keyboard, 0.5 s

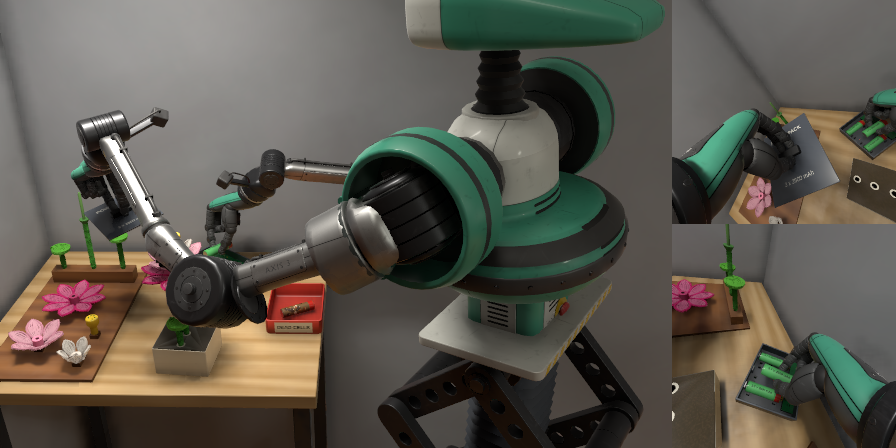R -261 734 1317, -21 95 -22, -73 0 69, 5, tips 15 32 124, 16 60 125, 7 45 63, -10 42 56, -22 42 51. L -397 560 1159, 10 98 15, 64 5 -76, 10, tips 15 -32 125, 24 -56 126, 6 -57 125, -10 -43 57, -22 -41 52. Base. Camera 800, -1 46 89, 100 2 0

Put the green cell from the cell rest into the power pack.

R> a17 f9 s2 q3 x5 L> x10
